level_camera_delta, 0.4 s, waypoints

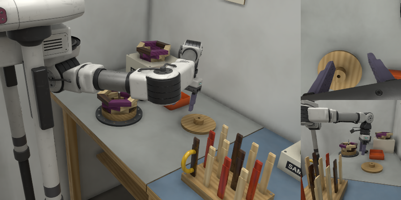R 155 623 1138, -8 99 -9, -83 -2 56, 66. Base. Camera 1587, 2 47 88, 100 -5 0

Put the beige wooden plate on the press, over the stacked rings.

R577541522510533490500
